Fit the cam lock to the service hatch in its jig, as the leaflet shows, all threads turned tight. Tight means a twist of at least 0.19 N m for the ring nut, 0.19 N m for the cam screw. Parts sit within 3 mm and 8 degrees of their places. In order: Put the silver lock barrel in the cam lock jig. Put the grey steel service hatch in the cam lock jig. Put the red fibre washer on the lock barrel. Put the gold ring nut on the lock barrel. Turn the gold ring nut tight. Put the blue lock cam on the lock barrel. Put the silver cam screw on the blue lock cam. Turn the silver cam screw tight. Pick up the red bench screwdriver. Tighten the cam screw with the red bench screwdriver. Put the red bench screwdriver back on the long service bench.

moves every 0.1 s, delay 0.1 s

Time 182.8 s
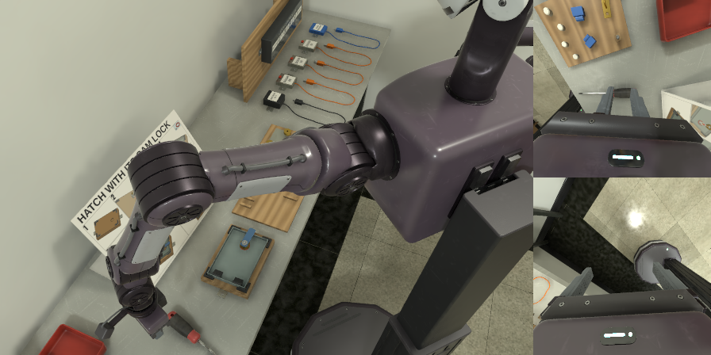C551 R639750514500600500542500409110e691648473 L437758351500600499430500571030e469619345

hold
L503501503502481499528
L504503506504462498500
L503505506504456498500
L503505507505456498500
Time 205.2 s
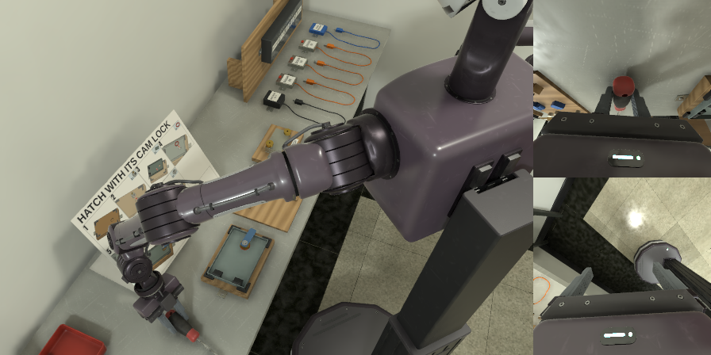C551 R639750514500600500542500409110e691648473 L446788366539588471560500580033e458667365

L502504499
L502502499
L501500499
hold
hold
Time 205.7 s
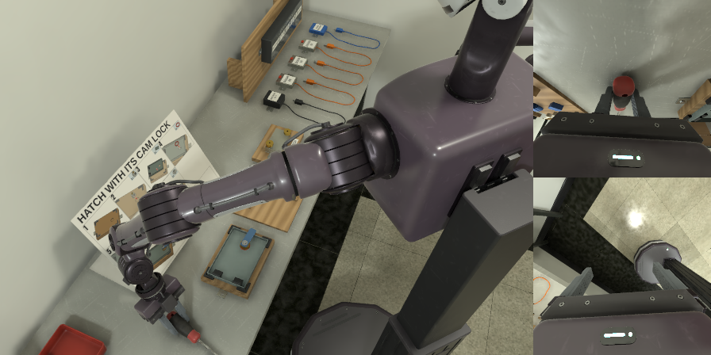C551 R639750515500600500542500409110e691648473 L447790366539587471560500580033e459668366

L501500500500500500523
hold
hold
L501500499
hold
hold
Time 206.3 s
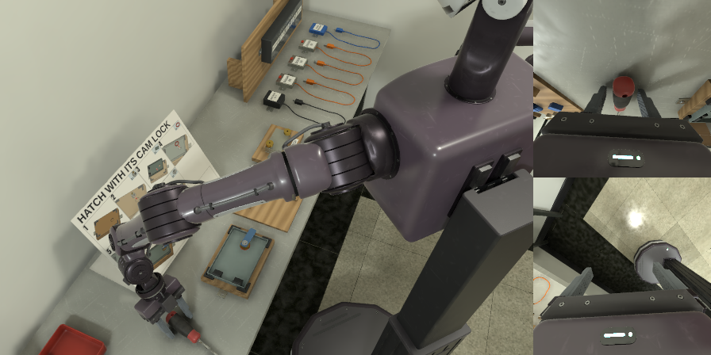C551 R639750514500600500542500409110e691648473 L447790366539587470560500580056e459668366

L501497500
L501488500
L500478499
L501468498
L502463499
L501462500
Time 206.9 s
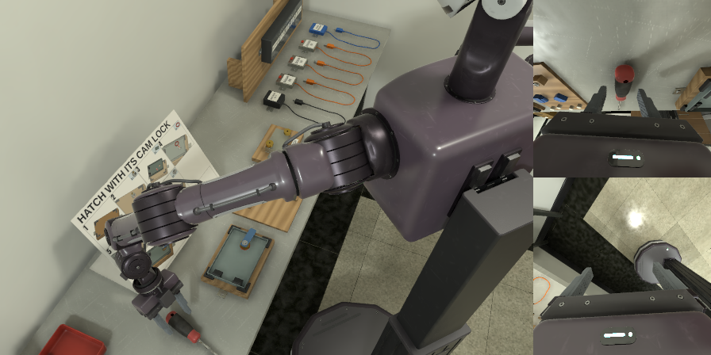C551 R639750515500600500542500409110e691648473 L447781366539587470560501580056e458661361

L501465499
L501470499
L501476500
L502482499
L501486499
